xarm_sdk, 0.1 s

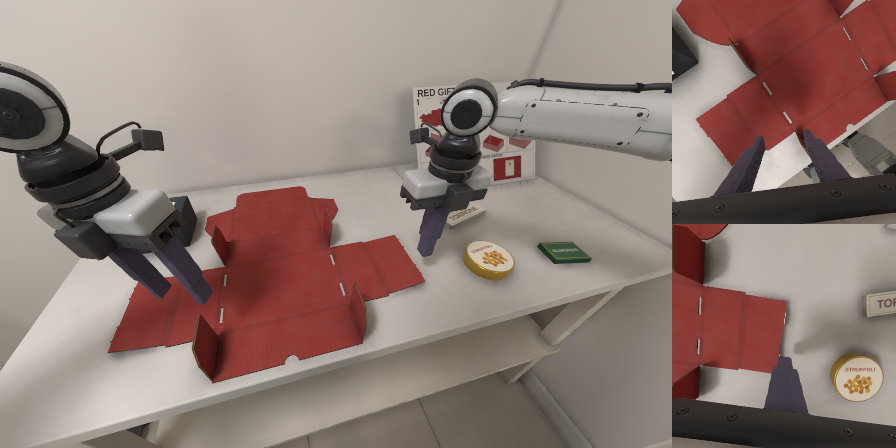R 445 -291 63, 1 -1 -100, -3 -100 1, 0. L 436 133 100, 1 -13 -99, -46 -88 10, 64. Base. Head -16 39. Camera 152 -24 411, 75 -22 -63, -28 -96 0
right.set_servo_cartesian([445.1, -290.9, 62.8, 179.7, -0.3, -1.7])
right.set_gripper_position(0)
left.set_servo_cartesian([435.9, 133.3, 100.2, 174.0, -4.0, -27.3])
left.set_gripper_position(424)
base.move(0.0, 0.0, 0.0)
head.move(-16.1, 39.0)

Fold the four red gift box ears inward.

right.set_servo_cartesian([422.4, -261.5, 69.8, 179.8, -0.2, -1.7])
left.set_servo_cartesian([431.1, 84.5, 108.1, 171.8, -7.3, -38.1])
